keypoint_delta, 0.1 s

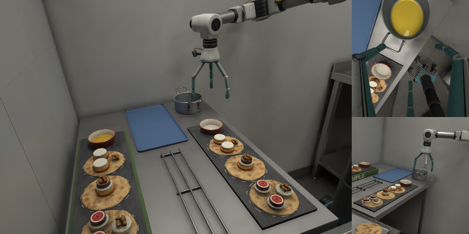R 129 387 985, 0 100 0, 94 0 33, 156, tips 0 -84 199, 73 42 200, -73 42 200. Base. Camera 499, -3 45 89, 100 7 0

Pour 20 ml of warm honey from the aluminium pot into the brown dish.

R445492540496499500504500502i500500500m500500500 B500500500
